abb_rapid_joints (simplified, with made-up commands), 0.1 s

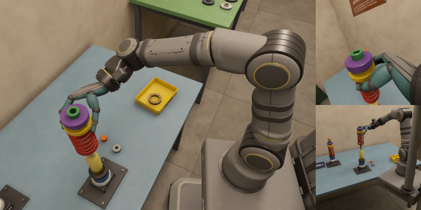R joints 23 10 3 105 72 59 -38, 521 32 386, 1 82 -57, 100 -1 0, 52, tips 12 5 105, 19 70 105, 5 70 105. Torso joints 534. Base. Camera 320 298 852, 4 -60 -80, -99 -11 4
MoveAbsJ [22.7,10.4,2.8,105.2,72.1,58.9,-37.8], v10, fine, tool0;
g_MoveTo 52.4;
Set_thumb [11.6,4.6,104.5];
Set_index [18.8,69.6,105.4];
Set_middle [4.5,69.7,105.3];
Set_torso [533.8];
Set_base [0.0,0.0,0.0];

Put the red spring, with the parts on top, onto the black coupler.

MoveAbsJ [23.0,12.9,3.1,108.1,75.1,57.3,-43.8], v150, fine, tool0;
g_MoveTo 37.8;
Set_thumb [17.8,50.8,90.4];
Set_index [17.7,45.9,100.4];
Set_middle [4.4,45.4,97.3];
